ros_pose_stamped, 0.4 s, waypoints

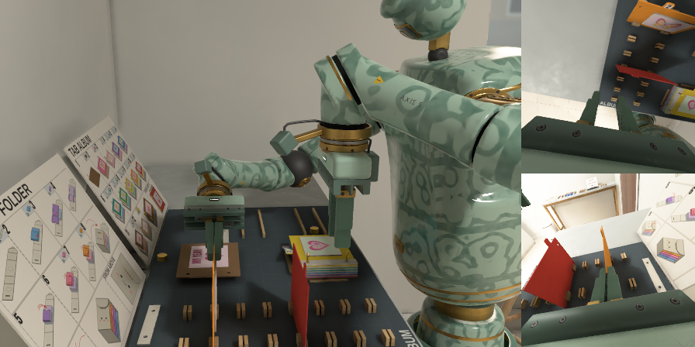R 546 169 897, 0 90 -43, 100 0 1, 1. L 369 346 999, 0 -1 -100, 0 -100 1, 30. Base. Camera 521 999 1266, -7 -96 -26, -100 7 0
right_pose: {position: {x: 0.5460, y: 0.1693, z: 0.8972}, orientation: {x: -0.596, y: -0.600, z: -0.378, w: 0.376}}
right_gripper: {position: 0.0012}
left_pose: {position: {x: 0.3688, y: 0.3462, z: 0.9990}, orientation: {x: 1.000, y: 0.002, z: 0.001, w: 0.004}}
left_gripper: {position: 0.0299}
base: {forward: 0.0000, left: 0.0000, turn_left: 0.000}

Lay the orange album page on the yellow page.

right_pose: {position: {x: 0.5458, y: 0.1665, z: 0.9156}, orientation: {x: -0.596, y: -0.600, z: -0.377, w: 0.377}}
right_gripper: {position: 0.0000}
left_pose: {position: {x: 0.3687, y: 0.3459, z: 0.9992}, orientation: {x: 1.000, y: 0.002, z: 0.001, w: 0.004}}
base: {forward: 0.0000, left: -0.0001, turn_left: -0.001}
